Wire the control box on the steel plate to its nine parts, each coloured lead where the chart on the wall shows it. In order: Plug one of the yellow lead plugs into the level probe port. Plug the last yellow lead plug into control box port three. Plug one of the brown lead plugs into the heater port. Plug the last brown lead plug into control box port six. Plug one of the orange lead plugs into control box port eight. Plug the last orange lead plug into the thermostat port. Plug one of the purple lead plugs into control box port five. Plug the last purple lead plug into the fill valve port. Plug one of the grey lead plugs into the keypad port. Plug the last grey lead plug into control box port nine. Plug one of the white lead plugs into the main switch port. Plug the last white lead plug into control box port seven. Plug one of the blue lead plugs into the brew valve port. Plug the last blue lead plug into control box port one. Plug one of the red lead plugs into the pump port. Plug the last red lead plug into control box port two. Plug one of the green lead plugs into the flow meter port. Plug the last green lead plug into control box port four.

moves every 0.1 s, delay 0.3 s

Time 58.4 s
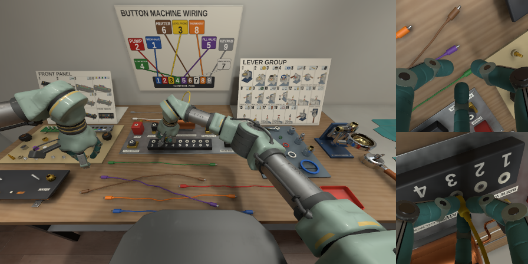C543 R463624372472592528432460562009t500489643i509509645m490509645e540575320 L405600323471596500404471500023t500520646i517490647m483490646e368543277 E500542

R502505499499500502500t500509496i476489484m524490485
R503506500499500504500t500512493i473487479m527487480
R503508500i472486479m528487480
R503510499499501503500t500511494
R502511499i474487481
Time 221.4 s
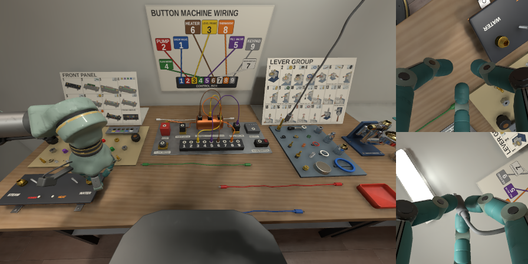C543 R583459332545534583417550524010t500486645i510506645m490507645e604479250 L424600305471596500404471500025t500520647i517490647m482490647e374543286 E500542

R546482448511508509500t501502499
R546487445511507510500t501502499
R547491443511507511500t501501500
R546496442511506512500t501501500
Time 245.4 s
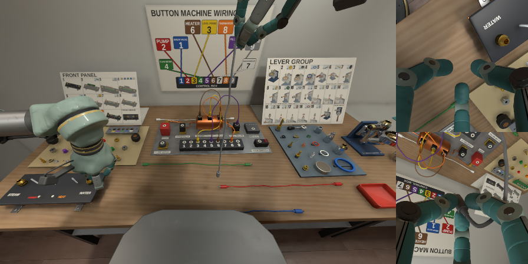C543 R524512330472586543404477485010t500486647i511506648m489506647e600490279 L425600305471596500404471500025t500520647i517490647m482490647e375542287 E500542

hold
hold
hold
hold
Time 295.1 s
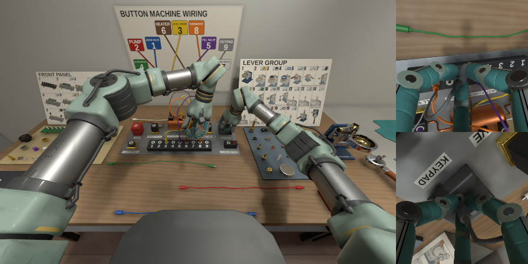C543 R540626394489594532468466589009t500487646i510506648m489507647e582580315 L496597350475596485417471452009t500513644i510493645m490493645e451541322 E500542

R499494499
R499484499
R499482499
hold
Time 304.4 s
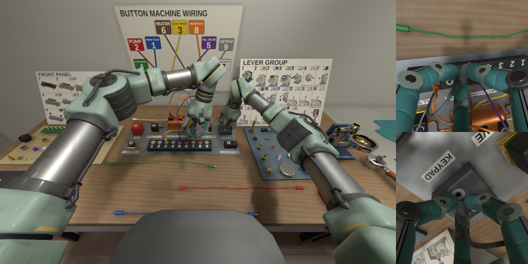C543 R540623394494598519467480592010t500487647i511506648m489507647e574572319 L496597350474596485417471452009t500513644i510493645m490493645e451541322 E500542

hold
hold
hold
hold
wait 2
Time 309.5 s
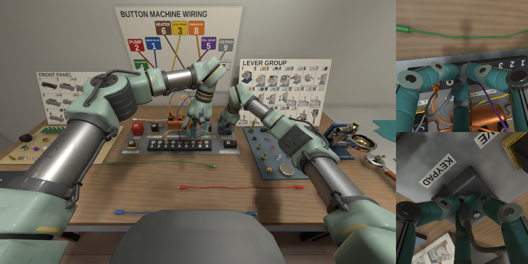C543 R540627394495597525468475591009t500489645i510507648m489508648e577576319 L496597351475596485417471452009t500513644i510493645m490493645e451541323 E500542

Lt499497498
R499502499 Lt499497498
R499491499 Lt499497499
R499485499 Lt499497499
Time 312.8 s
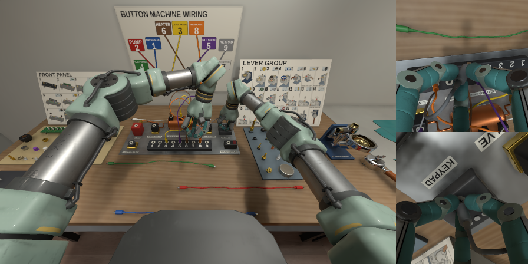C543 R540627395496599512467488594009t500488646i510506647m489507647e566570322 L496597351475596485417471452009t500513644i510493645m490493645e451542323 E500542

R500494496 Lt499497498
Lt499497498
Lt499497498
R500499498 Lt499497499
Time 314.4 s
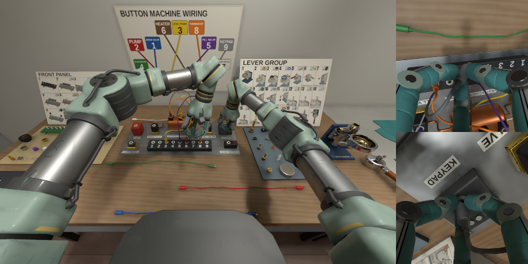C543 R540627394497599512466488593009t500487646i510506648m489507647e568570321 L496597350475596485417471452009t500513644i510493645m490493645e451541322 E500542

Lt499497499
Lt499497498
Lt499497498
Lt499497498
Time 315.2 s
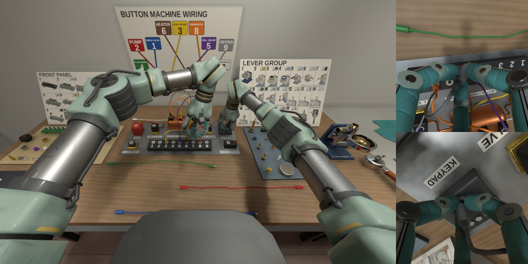C543 R540627394496599512466488593009t500487646i510506647m489507647e567570322 L496597351475596485417471452009t500513644i510493645m490493645e451542323 E500542

Lt499497499
R499494496 Lt499497498
Lt499497498
L499499499t499497498
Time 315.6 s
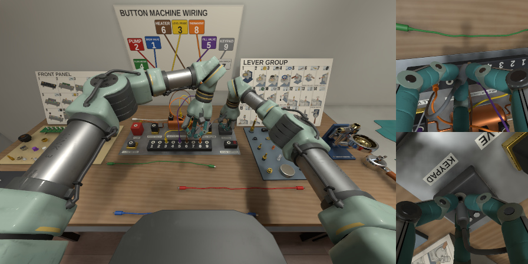C543 R540624393497599511466488593010t500486647i511506648m489507647e568568320 L496597350474596485417470453009t500513644i510493645m490493645e451541321 E500542

Lt499497499
R500501498 Lt499497499
R501503498 Lt499497499
R501505498500501500500 Lt499497499
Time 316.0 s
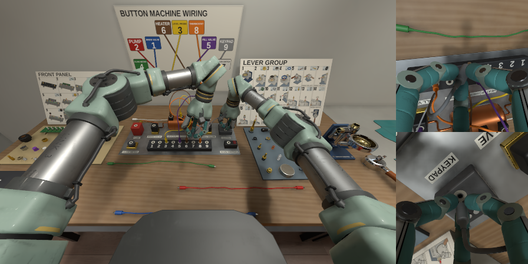C543 R540623394497599512466488593010t500486647i511506648m489507647e569568321 L496597350475596485417471452009t500513644i510493645m490493645e451541322 E500542

R501506498 Lt499497499
R500507498 Lt499497499
R499507498500500500500 Lt499497498
R499507499 Lt499497498
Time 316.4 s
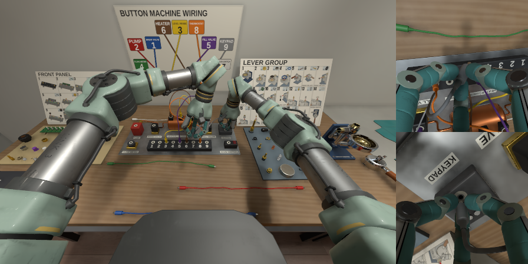C543 R540624393497599512467488593010t500486647i511506648m489507647e569569321 L496597350475596485417471452009t500513644i510493645m490493645e451541322 E500542

R499507498 Lt499497498
R499509498 Lt499497499
R500510499 Lt499497499
Lt499497499
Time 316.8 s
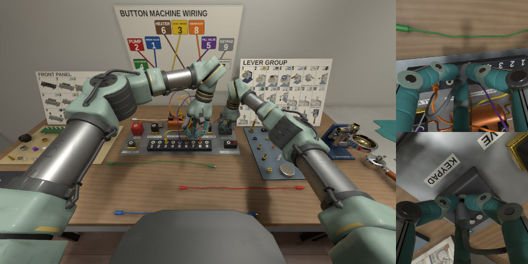C543 R540627394497599511467488594010t500487646i511506648m489507647e568570321 L496597350475596485417471452009t500513644i510493645m490493645e451541322 E500542

Lt499497499
Ri497498499 Lt499497499
Ri496498498m504497498 Lt499497498
Rt500501500 Lt499497498
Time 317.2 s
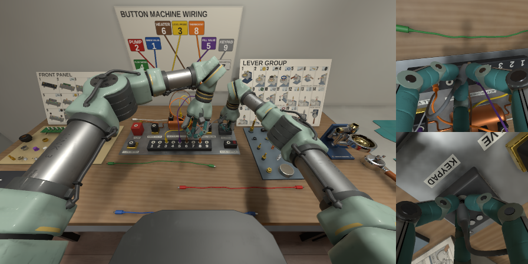C543 R540627395496599512467488594009t500488646i510506647m489507647e567570322 L496597351475596485417471452009t500513644i510493645m490493645e451541323 E500542

Ri496497498 Lt499497498
R500503498t500502500i495497498m505497498 Lt499497499
R500492498t500503500i494496497m506496497 Lt499497499
R500486498i493496497m507496497 Lt499497499
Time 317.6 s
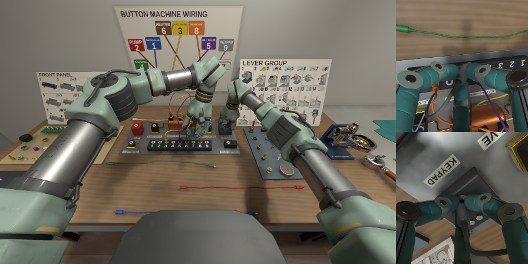C543 R540627395496599511467488594009t500488645i510506647m489507647e567570322 L496597351475596485417471452009t500513644i510493645m490493645e451542323 E500542

R500485499i494496497m506496497 Lt499497499
Rt500502499i495497498m505497498 Lt499497499
Lt499497499
R499497497i496498498m504498498 Lt499497498
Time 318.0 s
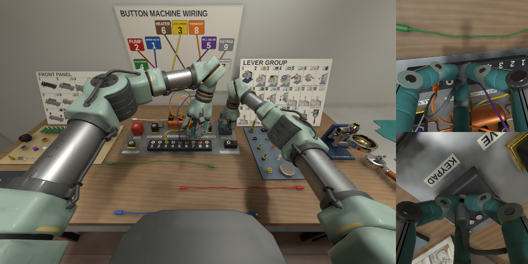C543 R540626394497599511467489594009t500487647i510506647m489507647e567569321 L496597350474596485417470453009t500513644i510493645m490493645e451541322 E500542

Rt500502499 Lt499497498
Rt500501499m503498498 Lt499497498
R498501498i497499499 Lt499497499
R498503498m503498499 Lt499497499
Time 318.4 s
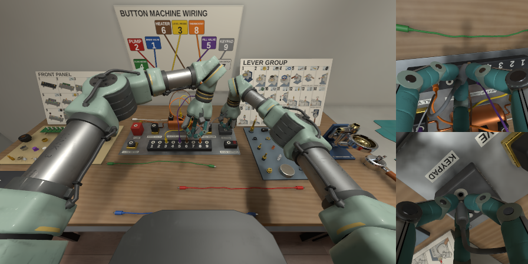C543 R541623394497599511467488594009t500487647i510505648m489506648e568568321 L496597350475596485417471452009t500513644i510493645m490493645e451541322 E500542

R498505498 Lt499497499
R498505498 Lt499497499
R499506498 Lt499497499
R499507498t500501500 Lt499497498
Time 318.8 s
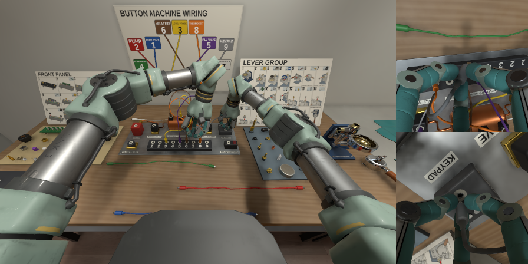C543 R540624394497599511467488594010t500486646i510506648m489506647e568568321 L496597350475596485417471452009t500513644i510493645m490493645e451541322 E500542

R500508498 Lt499497498
R500508498 Lt499497498
R500509498 Lt499497499
R500510498 Lt499497499
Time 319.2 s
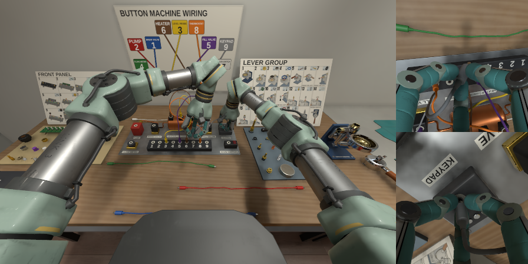C543 R540626394497599511467488594010t500486646i510506648m489506648e567569321 L496597350475596485417471452009t500513644i510493645m490493645e451541322 E500542

Lt499497499
Lt499497499
Lt499497499
Lt499497499
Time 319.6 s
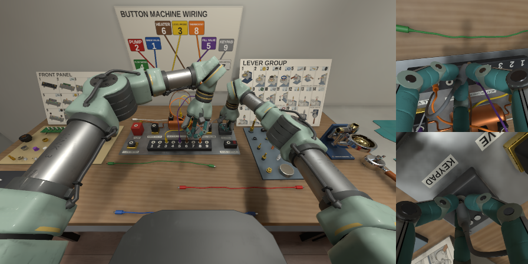C543 R540627395496599512467488594009t500487646i510506648m489507648e566570322 L496597351475596485417471452009t500513644i510493645m490493645e451541323 E500542

Lt499497498
Lt499497498
R500510499498500500500 Lt499497498
R500510500496500502500 Lt499497499
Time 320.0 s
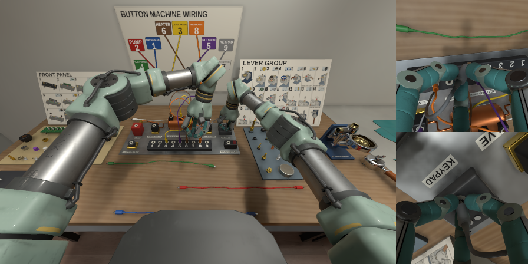C543 R540627395496599512467488594009t500487646i510506648m489507648e566570322 L496597351475596485417471452009t500513644i510493645m490493645e451542323 E500542

R500510501494500503500 Lt499497499
R501510501494500503500 Lt499497499
R500510499495500502500e452486502 Lt499497499
R500511497e466493502 Lt499497499
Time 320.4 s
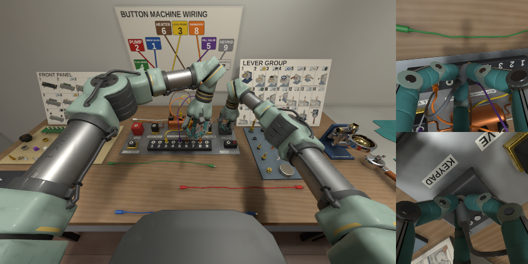C543 R540627395495600508467490594009t500487646i510505648m489506647e562568323 L496597351475596485417471452009t500513644i510493645m490493645e451541323 E500542

Re480499499 Lt499497498
R500512496 Lt499497498
R500512496500499501500 Lt499497498
Lt499497499
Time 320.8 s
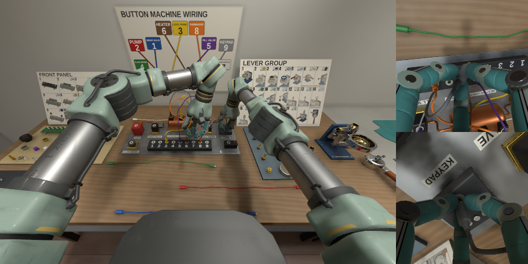C543 R540627396493600504468494594009t500486646i510505648m489505647e552563323 L496597351475596485417471452009t500513644i510493645m490493645e451541323 E500542

Lt499497499
Lt499497499
R500510496 Lt499497499
R500500497e494499499 Lt499497499
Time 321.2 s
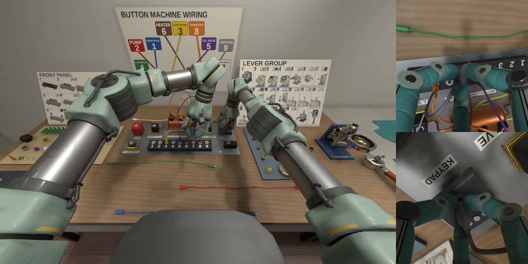C543 R540627396493600504467494594009t500486646i510506648m489505647e550563323 L496597351475596485417471452009t500513644i510493645m490493645e451542323 E500542

R500489498e502496501 Lt499497499
R501482496e524500501 L498499498t499497498
R502477490e547505501 L497498496500502500500t499497498
R504477483 L496497493t499497498
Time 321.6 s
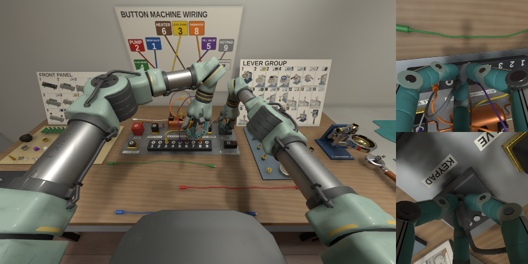C543 R540627396493600504467494594009t500486646i510506648m489505647e550563323 L496597351475596485417471452009t500513644i510493645m490493645e451542323 E500542

R504479479 L496497493500503500500t499497499
R503480481 L495498493500503500500t499497499
R502480484 L493499495500503500500t499497499
R502478482499495499500 L491499493500504500500t499497499
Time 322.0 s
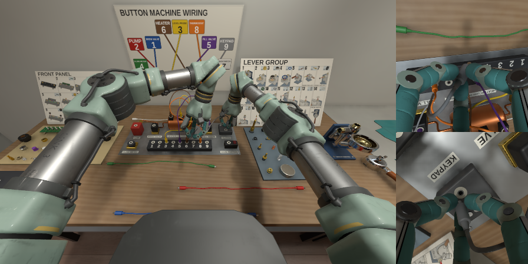C543 R541621393493600504467494594010t500486647i510506648m489506648e562563322 L495597349474596486416471454009t500513644i510493645m490493645e450541322 E500542

R502474478498488496500 L488499490500506500500t499497499
R502470474498482494500 L486498487500508500500t499497498
R502468472498478493500 L485498486500509500500t499497498
R502468471498478493500 L485498486500509500500t499497498
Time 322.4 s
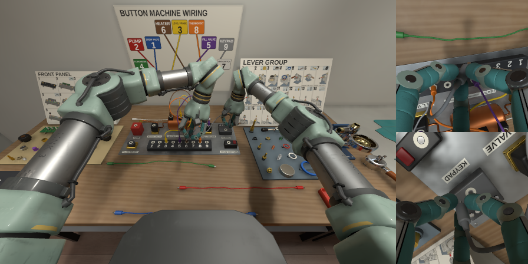C543 R542614388493600504465494593010t500486647i510506648m489506648e573563320 L493597348474596487415470457009t500513644i510493645m490493645e447541322 E500542

R501469470497477493500 L485498486500509500500t499497499
R501473469497477493500 L485498486500509500500t499497499
R501478467497477493500 L484498486500509500500t499497499
R501487463497477493500 L484498486500509500500t499497499
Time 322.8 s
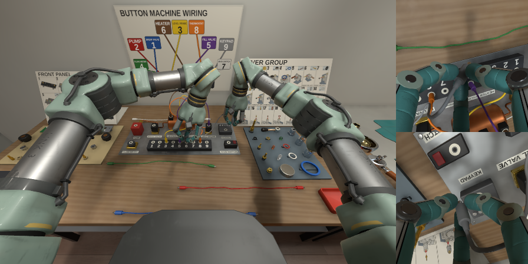C543 R543605379500600501444499583010t500486647i510506648m489506648e580556319 L489596344472596489411470466009t500513644i510493645m490493645e441540322 E500542

R502494459496477493500 L485498486499509500500t499497499
R501502455495477493500 L485498486499509500500t499497499
R502507454495477493500 L485498486499509500500t499497498
R501511453495478493500 L485498486500509500500t499497498
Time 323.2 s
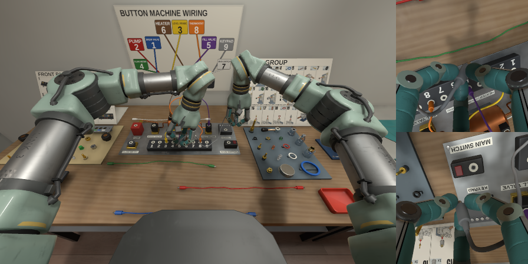C543 R544598369508600499425507565010t500486647i510506648m489506648e585549317 L484596340471596493408471475009t500513644i510493645m490493645e435539321 E500542

R501512452495478493500 L485498486500509500500t499497498
R501512452495478494500 L485498486500509500500t499497499
R501512452495477494500 L485498486500509500500t499497499
R502512452495477494500 L485498486500509500500t499497499
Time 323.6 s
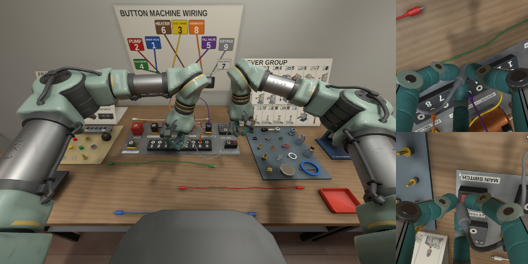C543 R544601354517599498411516544010t500486647i510506648m489506648e591548315 L479596336471596495406470485009t500513644i510493645m490493645e429539320 E500542

R501512452495477493500 L485498486500508500500t499497499
R501511458496481494500 L487499488500507500500t499497499
R500508467497485496500 L489499490500506500500t499497498
R501505479498491498500 L493499494t499497498
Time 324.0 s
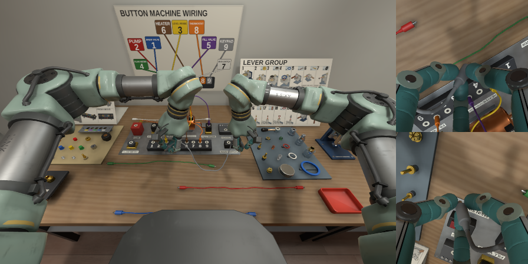C543 R545605339524597498405524518010t500486647i510506648m489506648e596548313 L474596332471596498405470495009t500513644i510493645m490493645e424538319 E500542

R500502489498495499500 Lt499497498
Lt499497499
Lt499497499
Lt499497499
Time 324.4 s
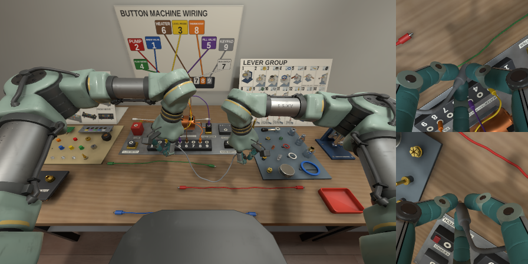C543 R546608329529596500404529502010t500486647i510506648m489506648e597549313 L471596329471596500404471501009t500513644i510493645m490493645e420538318 E500542

Lt499497499
R500506499 L496505498t499497499
R500524499 L486520498t499497499
R500543499 L475537499t499497498e475531496
R500556499 L467548499t499497498
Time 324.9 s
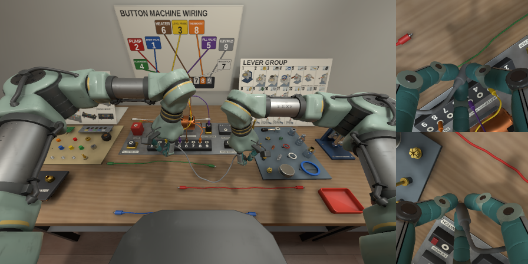C543 R546608328529596499404529501010t500486647i510506648m489506648e596549313 L471596329470596500404470501009t500513644i510493645m490493645e419537317 E500542

R499556499 L467548499t499497498
R499547499 L473540499t499497499
R500533498 L481528498t499497499
R500518499 L490515499t499497499
